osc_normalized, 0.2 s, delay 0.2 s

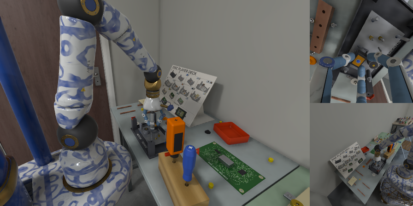R 376 42 56, 0 0 -100, -98 20 0, 29, tips 0 -24 147, 20 11 146, -18 10 146. Base. Camera 15 -443 437, 56 73 -40, 79 -61 0

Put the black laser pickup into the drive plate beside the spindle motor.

[0.000, -0.004, -0.009, 0.006, -0.030, 0.045, 0.80, 0.000, 0.000, 0.000, 0.000, 0.000, 0.000, 0.000, 0.000, 0.000, 0.000, 0.000, 0.000]
